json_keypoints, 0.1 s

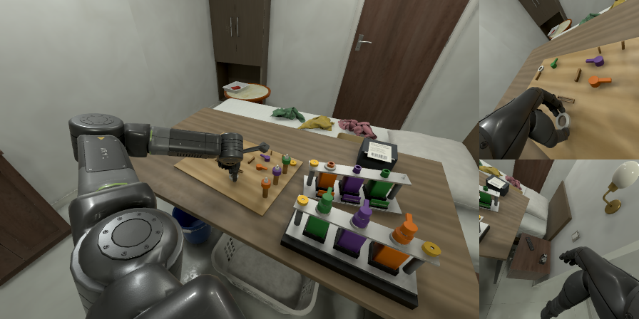R 363 -333 1191, 0 0 -100, 100 0 0, 96, tips 15 -12 123, 21 106 124, 4 106 125, -13 107 122, -28 104 102. L 356 542 888, 0 0 -100, -43 -90 0, 28, tips 15 -23 125, 24 -65 126, 6 -66 125, -10 -41 59, -22 -40 54. Base. Head 54 37. Camera 60 72 1398, 45 64 -62, 81 -59 -3
{"right": {"points": [363.3, -333.6, 1311.3, 305.1, -333.4, 1191.4, 421.1, -333.5, 1191.2], "thumb": [15.0, -12.1, 123.1], "index": [21.1, 105.7, 124.2], "middle": [4.0, 106.3, 125.3], "ring": [-12.5, 106.7, 121.6], "little": [-28.1, 104.4, 102.2]}, "left": {"points": [355.3, 541.9, 1007.6, 345.1, 520.4, 887.6, 365.9, 563.9, 887.7], "thumb": [14.7, -22.6, 124.6], "index": [24.0, -65.3, 125.6], "middle": [6.0, -66.3, 125.1], "ring": [-9.8, -40.9, 59.5], "little": [-21.5, -40.2, 53.8]}, "base": [0.0, 0.0, 0.000], "head": [0.942, 0.647]}

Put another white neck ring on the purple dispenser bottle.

{"right": {"points": [362.9, -334.0, 1311.4, 304.7, -333.7, 1191.5, 420.7, -333.8, 1191.3], "thumb": [14.9, -12.0, 123.1]}, "left": {"points": [374.7, 521.3, 1044.4, 367.7, 506.5, 924.4, 382.5, 536.3, 924.4], "thumb": [14.7, -27.7, 123.6], "index": [23.4, -61.6, 124.8], "middle": [6.0, -63.1, 124.1], "ring": [-9.8, -41.0, 59.3], "little": [-21.1, -39.7, 54.3]}}
